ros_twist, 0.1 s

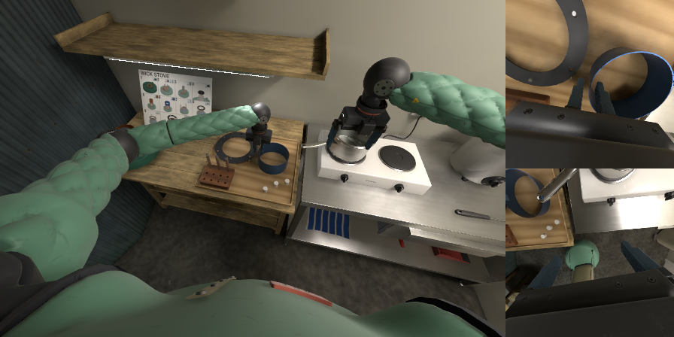R 586 -260 1124, 0 0 -100, 0 -100 0, 110. L 757 33 881, 0 0 -100, -14 -99 0, 22. Base. Camera 139 4 1556, 60 6 -80, 9 -100 0

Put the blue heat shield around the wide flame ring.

right_twist: {linear: {x: 0.000, y: 0.000, z: 0.000}, angular: {x: 0.00, y: 0.00, z: 0.00}}
right_gripper: {position: 0.110}
left_twist: {linear: {x: 0.003, y: 0.001, z: -0.005}, angular: {x: 0.00, y: 0.00, z: 0.00}}
left_gripper: {position: 0.022}
cmd_vel: {linear: {x: 0.000, y: 0.000}, angular: {z: 0.00}}
